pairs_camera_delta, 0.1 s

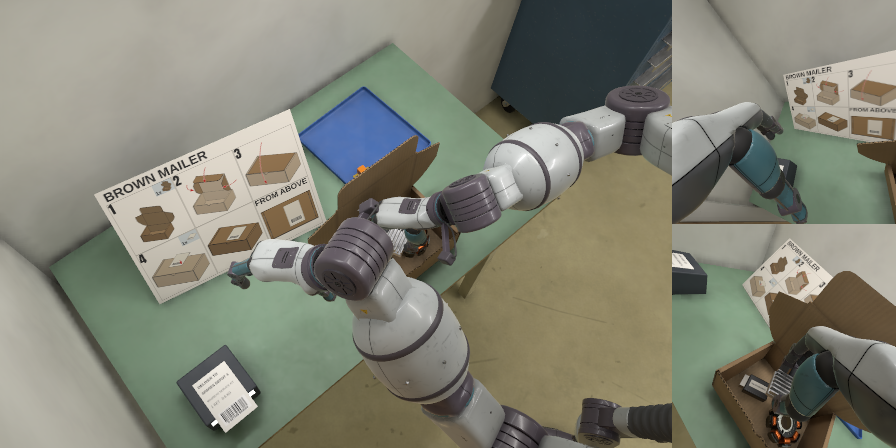R 123 34 1226, 1 44 90, -90 -39 20, 38, tips 21 28 153, 30 86 155, 6 87 155. L -81 100 982, 1 45 90, 97 23 -12, 119, tips 21 13 152, 30 -130 154, 6 -130 154. Base. Camera 1245, -1 -45 -90

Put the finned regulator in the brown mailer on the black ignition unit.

R: position x=-25 y=+13 z=-2 rotation rx=+0.1 ry=-0.6 rz=-0.1 grip=-15 thumb thumb_x=+2 thumb_y=+29 thumb_z=-8 index index_x=+0 index_y=-19 index_z=-5 middle middle_x=+0 middle_y=-10 middle_z=-3 | L: position x=+0 y=+0 z=+0 rotation rx=+0.1 ry=+0.0 rz=+0.0 | base forward=+0 left=+0 turn_left=+0.0
